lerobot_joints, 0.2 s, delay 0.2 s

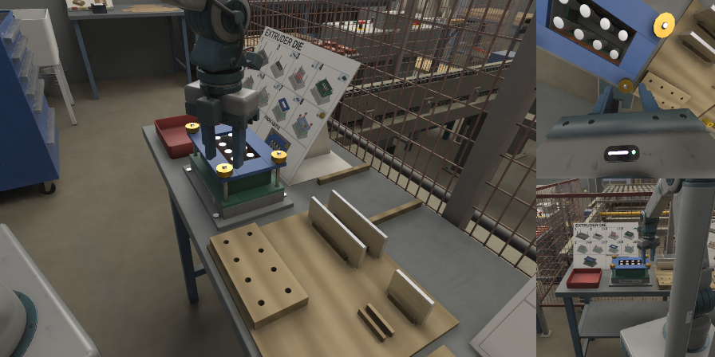R joints 0 11 -7 117 2 52 159, 464 -45 140, -1 0 -100, 22 -98 0, 46. Torso joints 505. Base. Camera 143 -404 427, 64 51 -57, 64 -76 3
{"j1.pos": 0.2, "j2.pos": 11.4, "j3.pos": -6.9, "j4.pos": 117.5, "j5.pos": 1.7, "j6.pos": 51.8, "j7.pos": 159.1, "grip.pos": 42, "t1.pos": 505.0, "forward.pos": 0.0, "left.pos": 0.0, "turn_left.pos": 0.0}

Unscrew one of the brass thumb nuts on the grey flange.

{"j1.pos": 0.7, "j2.pos": 12.6, "j3.pos": -6.8, "j4.pos": 118.7, "j5.pos": 2.6, "j6.pos": 49.3, "j7.pos": 157.6, "grip.pos": 42, "t1.pos": 505.0, "forward.pos": 0.0, "left.pos": 0.0, "turn_left.pos": 0.0}
